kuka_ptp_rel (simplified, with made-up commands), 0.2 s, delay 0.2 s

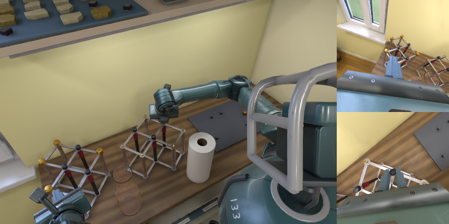R joints 78 46 -76 103 -122 104 104, 514 -280 196, 26 -35 -90, -81 -59 0, 18. L joints 87 67 -81 124 50 -50 -128, 537 205 317, 82 -30 -49, -34 -94 1, 0. Torso joints 327. Base. Camera 123 308 906, 38 -62 -69, -85 -52 -1

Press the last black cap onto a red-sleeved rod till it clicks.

R: PTP_REL {A1 0.03, A2 0.03, A3 0.03, A4 0.06, A5 0.03, A6 0.05, A7 0.00}
R: GRIP(0.0)
